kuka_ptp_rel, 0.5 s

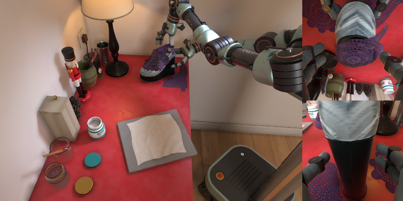R joints 42 -12 32 70 -59 -7, 667 107 90, 30 91 -29, 95 -31 0, 75, tips 0 -47 145, 12 46 147, -12 46 147. L joints 60 -16 46 -26 -104 -11, 682 146 189, 10 28 -96, -95 31 -1, 90, tips 0 54 145, 12 -53 147, -12 -53 146. Torso joints 681. Camera -47 835 889, 52 -43 -74, -64 -77 0

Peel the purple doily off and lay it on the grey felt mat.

R: PTP_REL {A1 0.44, A2 -0.07, A3 -0.88, A4 0.24, A5 0.27, A6 -0.41}
R: GRIP(41.1)
R: SET_thumb({thumb_x 0.0, thumb_y 6.9, thumb_z 0.1})
R: SET_index({index_x 0.0, index_y -5.5, index_z -0.2})
R: SET_middle({middle_x 0.0, middle_y -10.7, middle_z -0.3})
L: PTP_REL {A1 -9.72, A2 1.80, A3 27.35, A4 7.11, A5 -6.22, A6 -7.01}
L: GRIP(75.5)
L: SET_thumb({thumb_x 0.0, thumb_y -6.7, thumb_z 0.0})
L: SET_index({index_x 0.0, index_y 9.6, index_z -0.1})
L: SET_middle({middle_x 0.0, middle_y 8.8, middle_z -0.2})
